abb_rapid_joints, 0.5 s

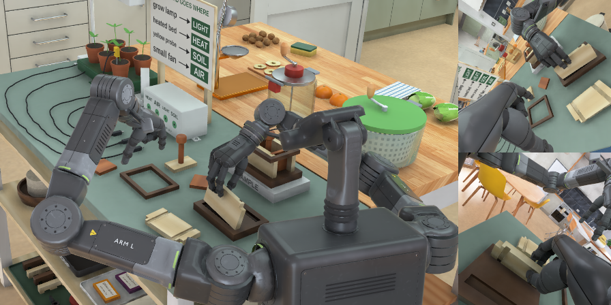R joints 94 11 -61 77 114 -80 -47, 463 101 80, -7 23 -97, -40 89 24, 9, tips 17 38 123, 22 62 125, 4 61 123, -10 41 66, -21 39 59. L joints 120 64 -71 96 109 -86 -28, 491 294 194, 22 10 -97, -45 89 -1, 64, tips 15 7 124, 15 -101 125, 7 -44 74, -10 -40 66, -22 -39 59. Torso joints 175. Base. Camera -887 557 947, 83 -29 -47, -30 -95 5
T_ROB_R: MoveAbsJ [94.0,10.7,-61.3,77.4,114.2,-79.5,-46.9], vmax, fine, tool0;
T_ROB_R: g_MoveTo 8.9;
T_ROB_R: Set_thumb [16.6,37.7,123.0];
T_ROB_R: Set_index [21.9,62.3,124.6];
T_ROB_R: Set_middle [3.5,60.9,123.1];
T_ROB_R: Set_ring [-9.7,40.7,66.3];
T_ROB_R: Set_little [-21.5,39.1,59.4];
T_ROB_L: MoveAbsJ [120.0,63.8,-70.6,96.0,109.4,-86.1,-27.7], vmax, fine, tool0;
T_ROB_L: g_MoveTo 63.7;
T_ROB_L: Set_thumb [15.1,6.6,124.4];
T_ROB_L: Set_index [15.0,-100.7,125.1];
T_ROB_L: Set_middle [6.6,-43.6,73.7];
T_ROB_L: Set_ring [-9.9,-40.2,66.1];
T_ROB_L: Set_little [-21.5,-39.5,59.3];
Set_torso [175.2];
Set_base [0.0,0.0,0.0];

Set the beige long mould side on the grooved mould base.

T_ROB_R: MoveAbsJ [100.0,3.7,-66.2,70.3,111.4,-85.8,-43.2], vmax, fine, tool0;
T_ROB_R: g_MoveTo 0.0;
T_ROB_R: Set_thumb [17.9,53.1,117.1];
T_ROB_R: Set_index [21.4,54.7,122.2];
T_ROB_R: Set_middle [3.9,54.7,120.5];
T_ROB_R: Set_ring [-9.7,40.8,66.3];
T_ROB_R: Set_little [-21.3,39.1,59.4];
T_ROB_L: MoveAbsJ [120.0,63.7,-70.6,96.0,109.4,-86.0,-27.7], vmax, fine, tool0;
T_ROB_L: Set_thumb [15.2,7.0,124.4];
T_ROB_L: Set_middle [6.6,-43.6,73.8];
T_ROB_L: Set_ring [-10.0,-40.2,65.9];
T_ROB_L: Set_little [-21.3,-39.5,59.0];
Set_base [0.1,-0.2,0.0];
